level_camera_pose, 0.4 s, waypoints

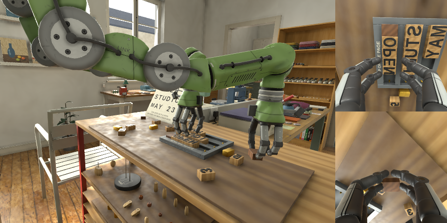R 282 214 507, 0 100 0, -11 0 -99, 3, tips 18 -11 142, 18 7 141, -18 25 146, -18 -25 147. L 87 209 677, 0 100 0, 73 0 68, 43, tips 19 29 147, 18 -30 147, -18 -29 146, -18 29 147. Base. Camera 285, 1 20 98, 100 -3 0
R570554377500600500489500401003t500500500i500500500m500500500r500500500 L522552419500600500573500568043t500500500i500500500m500500500r500500500 B500500500

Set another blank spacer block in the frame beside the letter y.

R556553412500600500448500414002t500501499m500480493r500520493 L503552444499600500573500568043i500501500r500501500
